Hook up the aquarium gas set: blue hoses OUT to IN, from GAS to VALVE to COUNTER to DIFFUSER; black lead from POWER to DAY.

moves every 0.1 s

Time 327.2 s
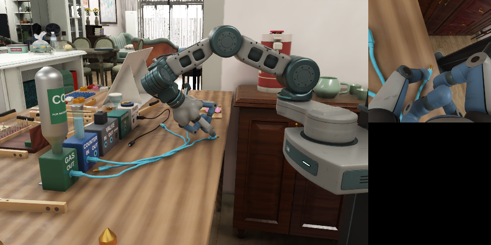C518 R522588511562571533545502411019t500486658i521500625m500524658r523500599e532513510

R506513502500497500500e509515501
R504509502500498500500
R502506501
R500503500
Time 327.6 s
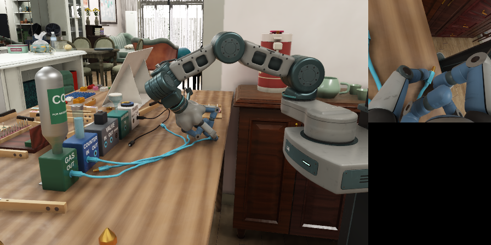C518 R523591511562571535547502412019t500486658i521500625m500524658r523500599e534517511

hold
R500500500
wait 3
Rm500494500
hold
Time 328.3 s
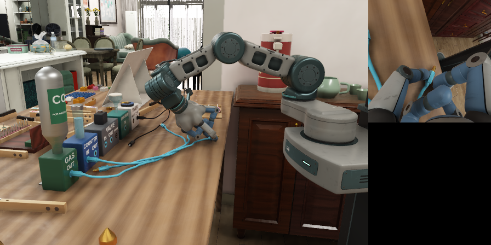C518 R523591511562571534547502412016t500486658i521500625m500521658r523500599e534518511

Rm500494500
Rm500494500
hold
hold
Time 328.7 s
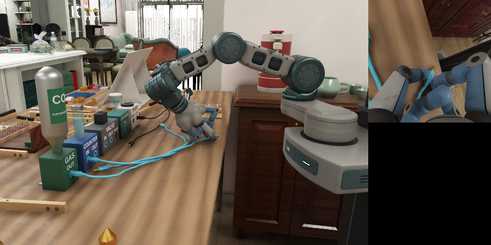C518 R523591511562571534547502412010t500486658i521500625m500515658r523500599e534518511

Rm500498499
Rm500497499
Rm500496498
Rt500500499m500495498
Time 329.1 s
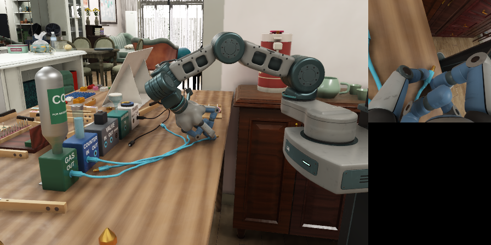C518 R523591511562571534547502412009t500486658i521500625m500514657r523500599e534518511

Rt500501499
hold
Rt500502499m500498500
R500500500500501500500t500503499m500499500
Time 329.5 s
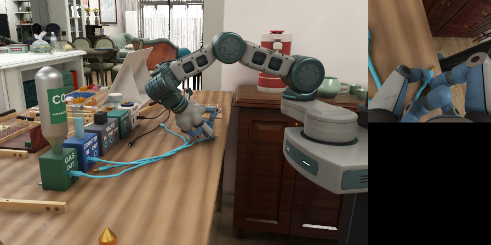C518 R523591511562571534547502412008t500486657i521500625m500513657r523500599e534518511

R500500499m500501500
R500500498500504500500
R500500496500508500500
R500500495500512500500t500499501
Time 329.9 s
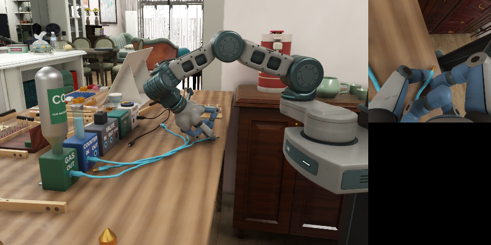C518 R523591510564571529539502408008t500487657i521500625m500514658r523500599e534517511

R501501493499515500500t500497501
R501500492499518501500t500497501
R501500492500519501500
R500500490500519500500t500501500
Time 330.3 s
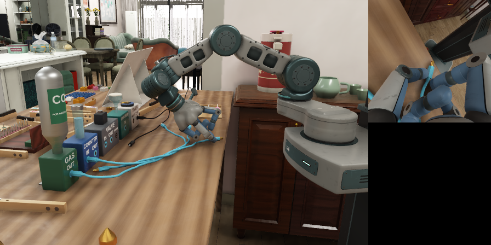C518 R524591506569571512515502401011t500484658i521500625m500514657r523500599e532512514

R500500488500519500500t500502499
R499500486500519500500
R499499485500519500500
R498500484499519500500
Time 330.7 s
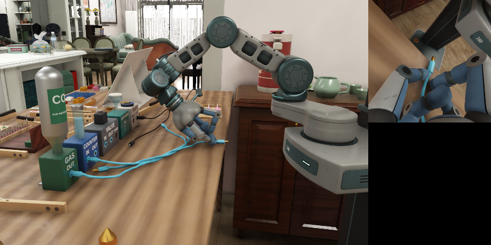C518 R523591500570571492487502401009t500485658i521500625m500514657r523500599e530506516

R498500483500519500500
R498499483500519500500
R498499482500520501500
R497500480500520501500
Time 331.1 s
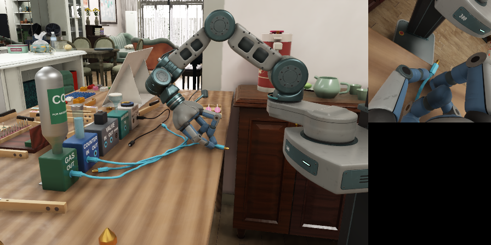C518 R522591492564572473460502409009t500485658i521500625m500514657r523500599e529501517

R497500477499519500500
R497500473499519500500
R497500470500519500500
R497500469500519500500
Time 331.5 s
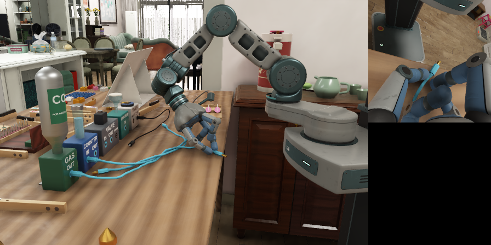C518 R521591479555572457436502423009t500486658i521500625m500514657r523500599e530498516

R496500467499519500500
R496500467499519500500
R497499467500517500500
R497500467500515500500
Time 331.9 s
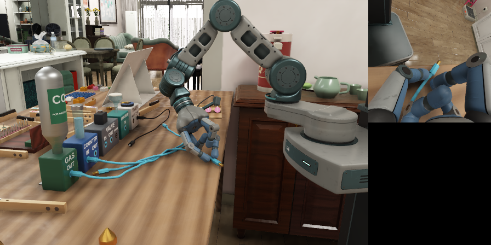C518 R519591465542571444419502442009t500486657i521500625m500514657r523500599e532494513

R497500467500514501500
R498500469499513501500
R499500470499511500500
R499500472500509500500
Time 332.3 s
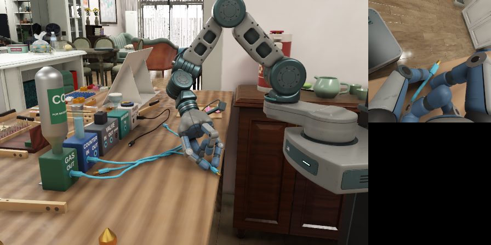C518 R518591452531571437410502457009t500486657i521500625m500514657r523500599e534491508

R499500477500508500500
R499499484500506500500
R499500491
R500500495500501500500
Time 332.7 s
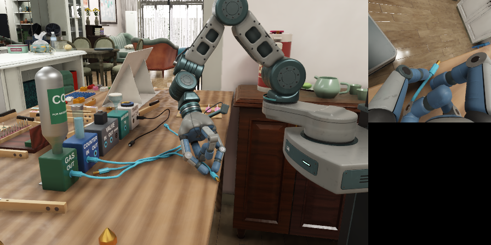C518 R517591446527571436407502463009t500486657i521500625m500514657r523500599e534489504

hold
hold
hold
hold
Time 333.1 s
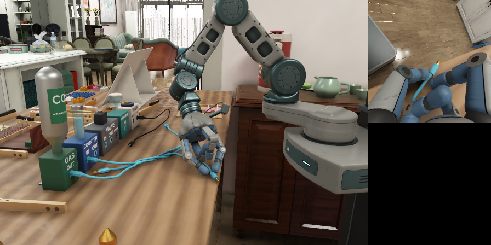C518 R518591445527571435407502464009t500486657i521500625m500514657r523500599e534489503

hold
Rm500506500
hold
Rm500506500
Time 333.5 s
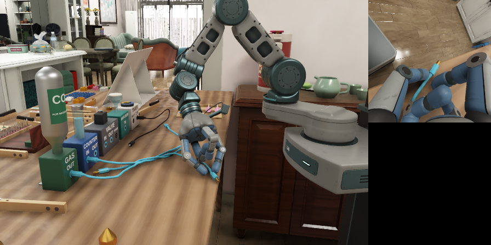C518 R518591445527571435407502464014t500486657i521500625m500518657r523500599e534489503

Rm500507500
hold
hold
hold
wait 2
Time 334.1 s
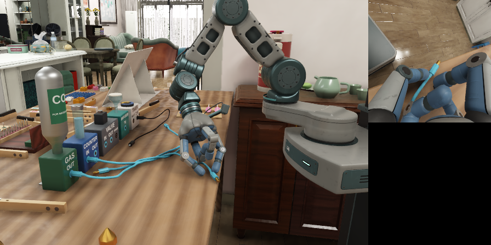C518 R518591445527571435407502463020t500486657i521500625m500524657r523500599e534489503

R502500499500501501500
R503500498
R506500495501502504500
R508500493501502507500
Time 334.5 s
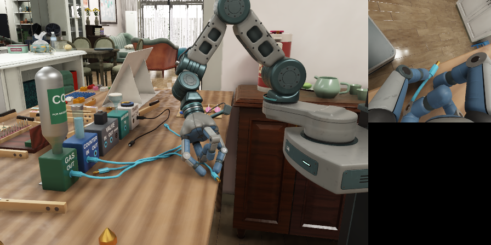C518 R519591444524572435406500465020t500486657i521500625m500524657r523500599e536488503

R509500493499501511500
R508501494497501515500
R507502497496501517500
R506502500496501518500e519499507
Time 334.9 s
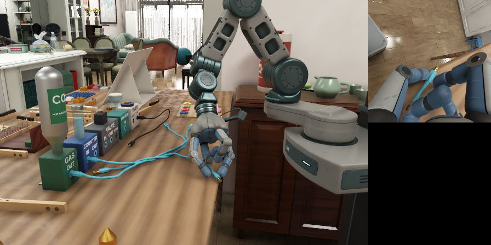C518 R522592442508573433408480467020t500486657i521500625m500524657r523500599e543484503

R505502502495500518500e518502510
R505502502495500517500e514505509
R504502501496500512500e510504507
R502501501497500507500e505503505
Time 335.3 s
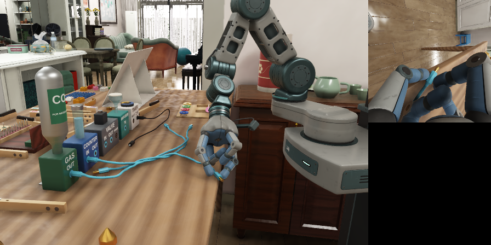C518 R523593442492569428415457469020t500486657i521500625m500524657r523500599e550485506

R501500501499500504500
hold
R500500500500500500500
hold
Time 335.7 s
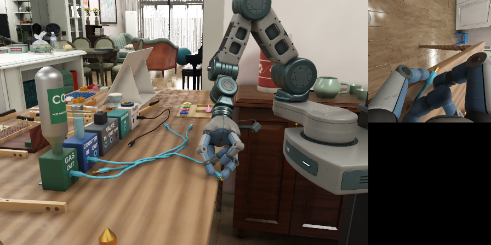C518 R523593443489568427417454470020t500486657i521500625m500524657r523500599e550486507

hold
hold
hold
Rm500494501
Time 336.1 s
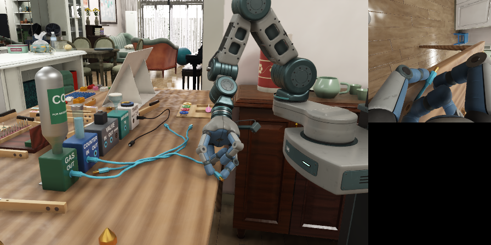C518 R523593443489568427416454470020t500486657i521500625m500524657r523500599e550486507

hold
Rm500494500
Rm500494500
Rm500494500
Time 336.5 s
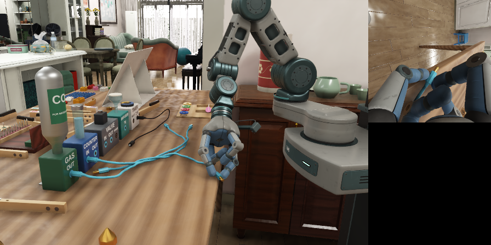C518 R523593443489568427416454470012t500486657i521500625m500517658r523500599e550486507

Rm500493499
Rt500501500m500493499
Rm500493499
Rt500502500m500492498
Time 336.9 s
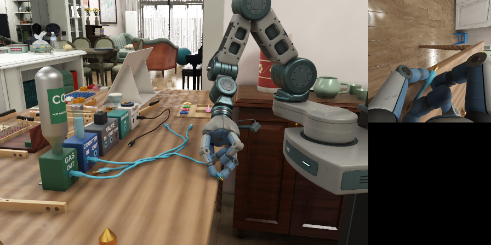C518 R523592443489568427416454470010t500485658i521500625m500515660r523500599e550486507

Rt500503499m500492497
Rt500504499
Rt500505498
hold
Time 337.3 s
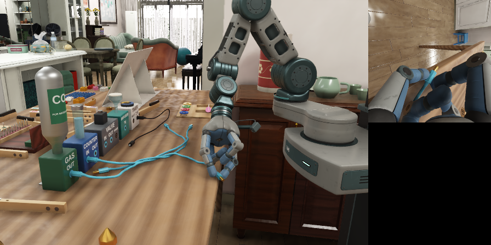C518 R523592443489568427416454470010t500486658i521500625m500515660r523500599e550486507

hold
R500499500
R498495500501500497500
R495490501502500494500
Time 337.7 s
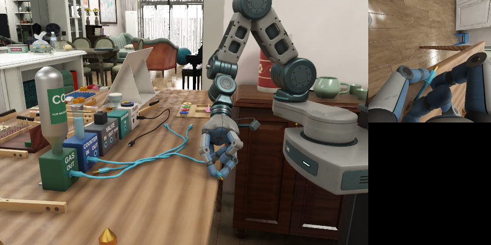C518 R523591443491569428415457469010t500486658i521500625m500515660r523500599e551485507

R490486503503500490500
R486484504504499487500
R487486504505499487500
R490490503504500491500
